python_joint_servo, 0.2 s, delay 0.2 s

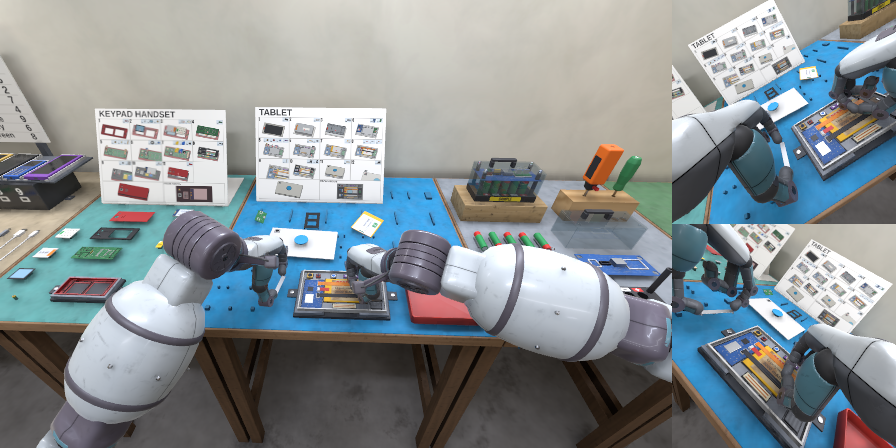R joints 89 44 -75 116 35 -62 58, 702 -28 13, 7 13 -99, 93 34 11, 0, tips 24 50 130, 29 65 134, 9 56 80. L joints 52 26 -18 121 28 -91 28, 688 149 42, 0 -14 -99, -99 11 -2, 28, tips 24 -25 135, 25 -91 137, 9 -55 79. Torso joints 394. Base. Camera 232 3 557, 80 3 -60, 4 -100 0
right.servo_j([1.554, 0.762, -1.311, 2.029, 0.616, -1.080, 1.009])
right.gripper.move(0.000)
right.move_thumb(0.024, 0.050, 0.130)
right.move_index(0.029, 0.065, 0.134)
right.move_middle(0.009, 0.056, 0.080)
left.servo_j([0.909, 0.456, -0.318, 2.114, 0.483, -1.597, 0.495])
left.gripper.move(0.028)
left.move_thumb(0.024, -0.025, 0.135)
left.move_index(0.025, -0.091, 0.137)
left.move_middle(0.009, -0.055, 0.079)
torso.move(0.394)
base.move(0.000, 0.000, 0.000)

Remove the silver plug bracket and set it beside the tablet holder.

right.servo_j([1.536, 0.755, -1.324, 2.008, 0.592, -1.062, 1.009])
right.move_thumb(0.025, 0.053, 0.131)
right.move_index(0.029, 0.061, 0.133)
right.move_middle(0.009, 0.056, 0.079)
left.servo_j([0.847, 0.493, -0.274, 2.072, 0.584, -1.478, 0.388])
left.gripper.move(0.013)
left.move_thumb(0.024, -0.028, 0.134)
left.move_index(0.025, -0.088, 0.136)
left.move_middle(0.009, -0.056, 0.080)
